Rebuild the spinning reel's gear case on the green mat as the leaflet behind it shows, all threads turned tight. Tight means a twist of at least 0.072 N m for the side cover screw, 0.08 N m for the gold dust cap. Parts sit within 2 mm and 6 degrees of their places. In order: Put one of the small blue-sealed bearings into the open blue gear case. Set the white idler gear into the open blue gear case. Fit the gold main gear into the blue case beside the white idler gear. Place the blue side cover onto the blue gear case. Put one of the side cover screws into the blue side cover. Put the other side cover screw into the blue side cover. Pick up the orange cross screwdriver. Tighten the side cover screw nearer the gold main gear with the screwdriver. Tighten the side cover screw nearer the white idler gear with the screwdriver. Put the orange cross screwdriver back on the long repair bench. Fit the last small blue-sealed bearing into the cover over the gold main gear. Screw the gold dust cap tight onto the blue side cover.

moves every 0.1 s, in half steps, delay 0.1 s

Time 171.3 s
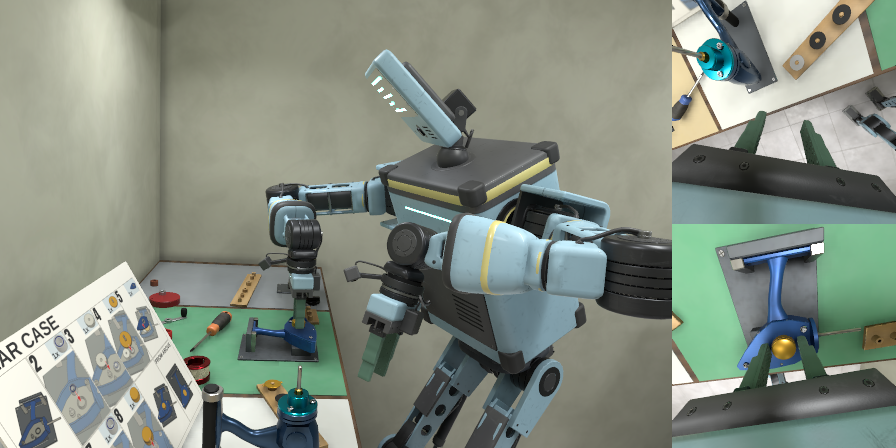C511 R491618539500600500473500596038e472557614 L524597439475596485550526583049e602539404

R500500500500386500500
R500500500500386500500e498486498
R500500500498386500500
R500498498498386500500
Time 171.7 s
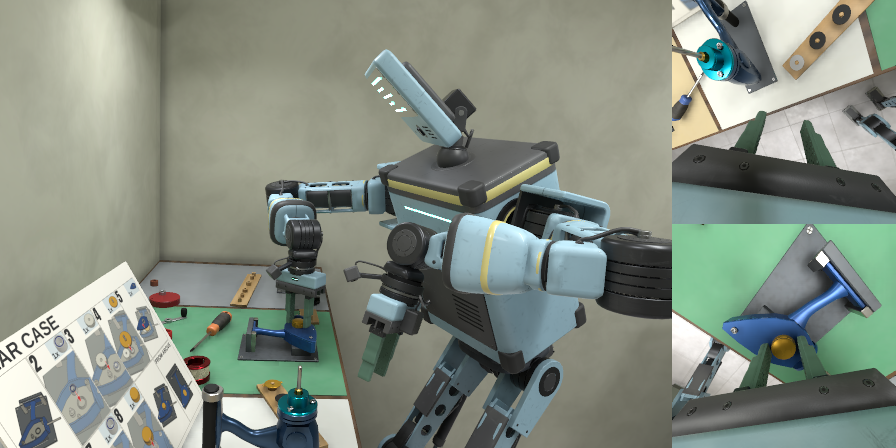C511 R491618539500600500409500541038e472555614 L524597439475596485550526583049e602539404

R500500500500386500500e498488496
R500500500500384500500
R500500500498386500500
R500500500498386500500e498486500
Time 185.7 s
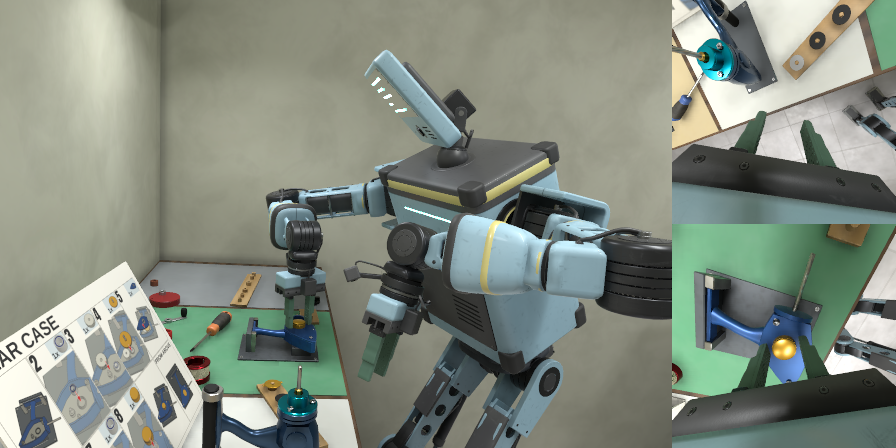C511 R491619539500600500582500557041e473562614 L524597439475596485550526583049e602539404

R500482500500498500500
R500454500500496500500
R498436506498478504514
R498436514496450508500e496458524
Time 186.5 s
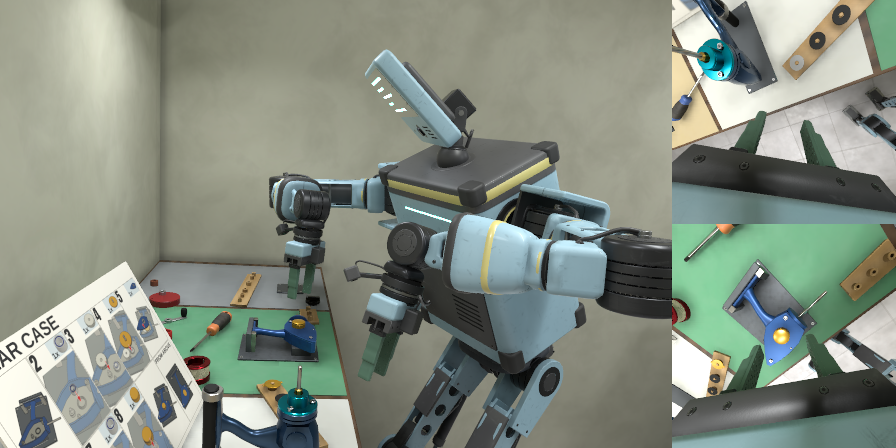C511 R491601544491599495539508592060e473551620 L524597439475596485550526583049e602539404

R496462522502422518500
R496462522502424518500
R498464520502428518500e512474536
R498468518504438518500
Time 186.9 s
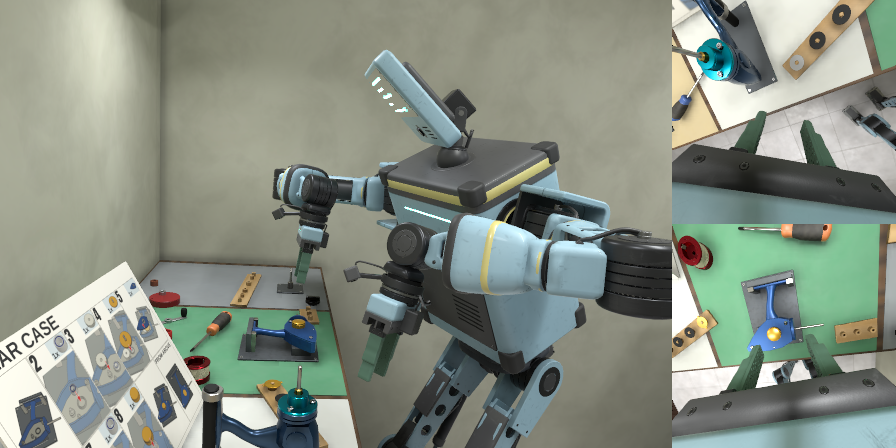C511 R490593549483598488480508598060e475547628 L524597439475596485550526583049e602539404

R498474514504450514500
R498482510502462510500
R498490506502476506500
hold
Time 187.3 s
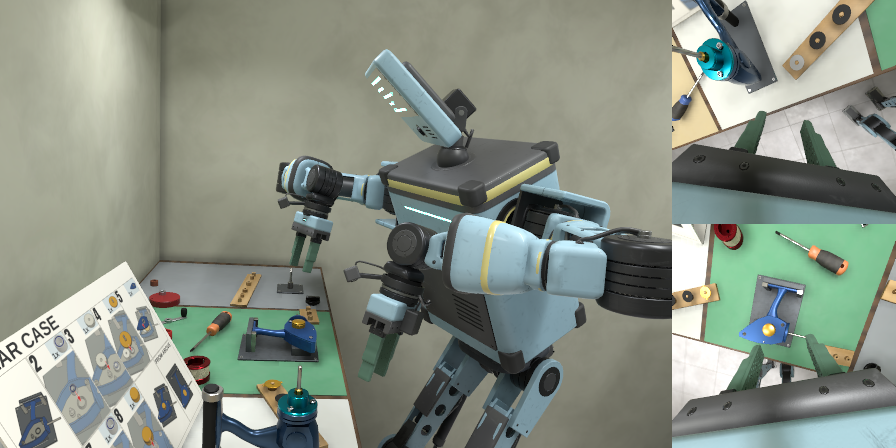C511 R490588551479596484449503586060e477543633 L524597439475596485550526583049e602539404

hold
hold
hold
hold
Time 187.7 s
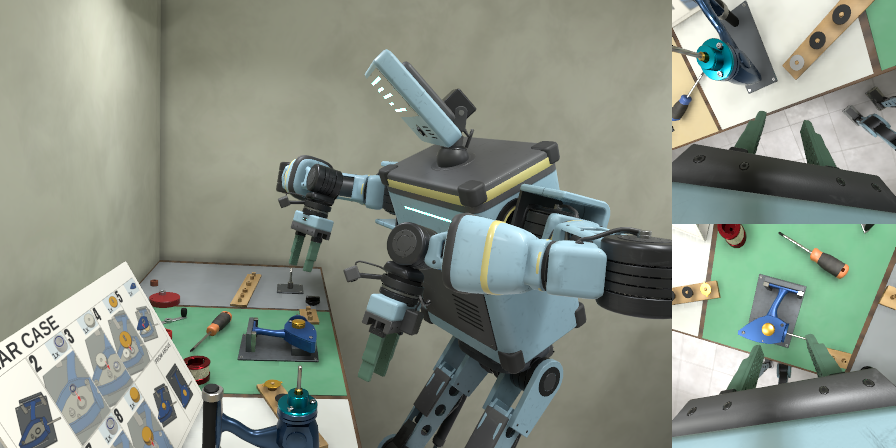C511 R489587552478596483445502584060e477543634 L524597439475596485550526583049e602539404

hold
hold
hold
hold
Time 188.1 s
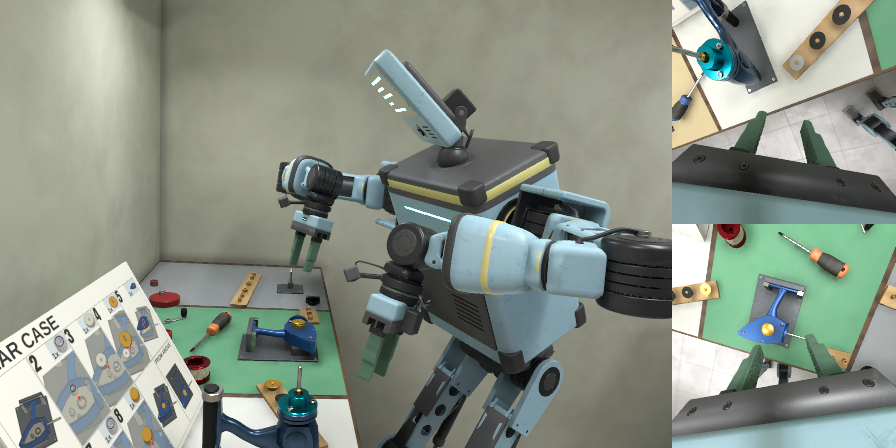C511 R489587552478596484445502584060e477543634 L524597439475596485550526583049e602539404

done
